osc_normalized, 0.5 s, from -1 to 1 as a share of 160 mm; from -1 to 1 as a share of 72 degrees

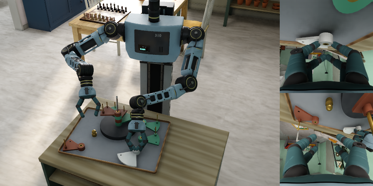R 571 -229 955, 66 24 -71, -34 94 0, 48, tips 19 -32 131, 19 32 131, -19 32 131, -19 -32 131. L 657 20 852, 70 10 -71, -14 99 0, 25, tips 18 19 129, 19 -22 130, -19 -5 125, -19 4 125. Base. Camera 1602 237 1889, -79 -16 -59, -20 98 -1

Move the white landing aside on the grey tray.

[-0.002, 0.001, 0.002, 0.000, 0.000, 0.000, 0.14, 0.000, 0.000, 0.000, 0.000, 0.000, 0.000, 0.000, 0.000, 0.000, 0.000, 0.000, 0.000, 0.003, -0.001, -0.040, 0.000, 0.000, 0.000, 0.81, -0.003, 0.094, 0.067, -0.003, -0.131, 0.119, 0.000, -0.080, 0.074, 0.000, 0.077, 0.069, 0.000, 0.000, 0.000]
